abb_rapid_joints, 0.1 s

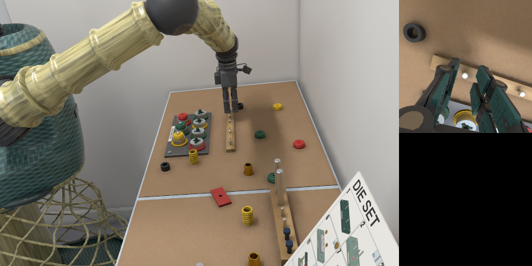R joints 118 16 54 98 -64 -61 79, 726 47 64, -1 0 -100, -21 -98 0, 28. Torso joints 533. Base. Camera 447 -1187 676, 10 87 -49, 97 -19 -13
MoveAbsJ [117.5,15.7,53.6,98.2,-63.5,-61.2,78.6], vmax, fine, tool0;
g_MoveTo 28.1;
Set_torso [532.5];
Set_base [0.0,0.0,0.0];

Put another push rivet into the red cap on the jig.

MoveAbsJ [117.0,15.4,53.1,97.1,-64.0,-60.7,77.7], vmax, fine, tool0;
Set_base [0.1,0.0,0.0];
